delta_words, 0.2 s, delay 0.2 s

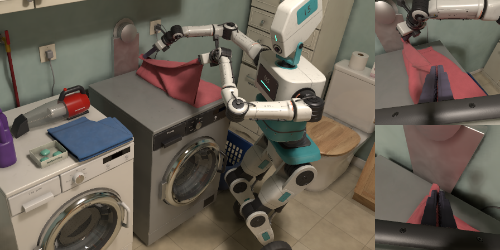R -161 962 2127, -65 71 26, 38 0 93, 5. L 142 839 1867, -32 49 81, 90 -12 42, 4. Base. Camera 1937, 5 56 83, 100 -8 0

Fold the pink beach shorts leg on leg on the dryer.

R left 5 near 6 ccw 1 close 2 L left 3 near 5 ccw 1 close 4 B499500492
